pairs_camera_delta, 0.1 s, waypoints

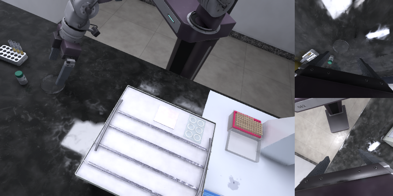R -123 -398 681, -18 54 82, 39 80 -45, 110. L -316 -102 660, -56 61 57, 41 80 -44, 110. Camera 1511, 18 -54 -82

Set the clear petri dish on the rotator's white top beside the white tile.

R: position x=+0 y=+0 z=+0 rotation rx=+0.0 ry=+0.0 rz=+0.0 | L: position x=-35 y=+14 z=+28 rotation rx=+0.1 ry=+0.2 rz=+1.6 grip=+1
